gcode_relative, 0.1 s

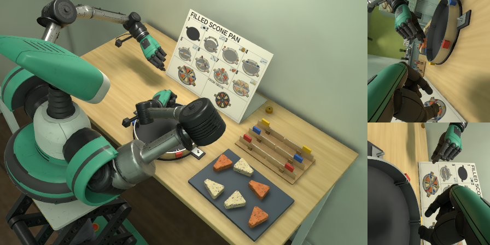R 454 -7 950, 59 -18 -78, 52 83 20, 9, tips 15 30 124, 15 64 126, 6 43 74, -10 40 66, -21 39 60. L 585 212 948, 43 -45 -78, 51 84 -20, 9, tips 15 -30 124, 15 -64 125, 6 -44 74, -10 -40 66, -21 -39 59. Base. Camera -183 -786 2002, 45 50 -75, 75 -66 1

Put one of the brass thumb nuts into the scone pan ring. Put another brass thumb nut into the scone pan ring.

T1 G91 G1 X0.0 Y0.0 Z0.0 A0.0 B0.0 C0.0 S8.7
T2 G91 G1 X0.0 Y0.0 Z0.0 A0.0 B0.0 C0.0 S9.2
M100 (base) 11.5 5.0 1.1
